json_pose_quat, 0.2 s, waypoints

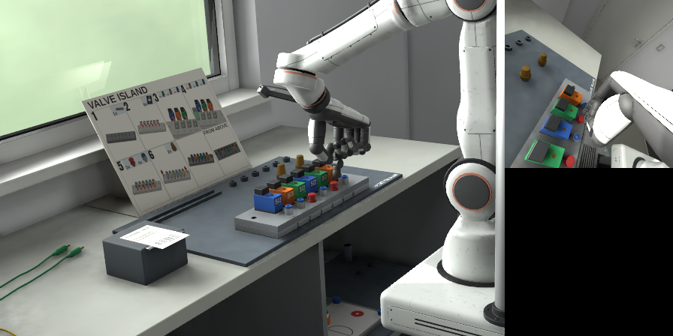R 452 -99 79, -1 -2 -100, -9 -100 2, 0, tips 30 62 114, 24 71 178, 8 62 106, -14 57 94, -31 55 85. Base. Camera -564 1422 656, 61 -74 -29, -78 -62 -8
{"arm": {"position": [0.452, -0.099, 0.079], "rotation": [0.009, 0.999, -0.045, -0.003], "gripper": 0.000, "thumb": [0.030, 0.062, 0.114], "index": [0.024, 0.071, 0.178], "middle": [0.008, 0.062, 0.106], "ring": [-0.014, 0.057, 0.094], "little": [-0.031, 0.055, 0.085]}, "base": [0.000, 0.000, 0.000]}

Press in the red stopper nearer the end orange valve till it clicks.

{"arm": {"position": [0.453, -0.123, 0.083], "rotation": [0.008, 0.999, -0.045, -0.004], "index": [0.024, 0.068, 0.177], "middle": [0.008, 0.061, 0.106], "ring": [-0.014, 0.057, 0.093]}}
